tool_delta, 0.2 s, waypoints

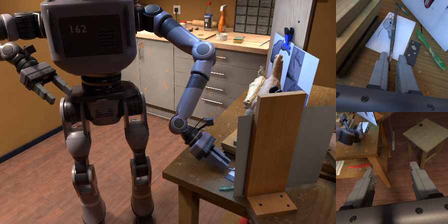R -349 356 814, 75 53 -39, -47 1 -88, 60. L 181 609 778, 76 54 -38, -45 0 -90, 18. Camera 1413, -1 46 89, 100 2 0

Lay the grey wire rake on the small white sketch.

R500500500
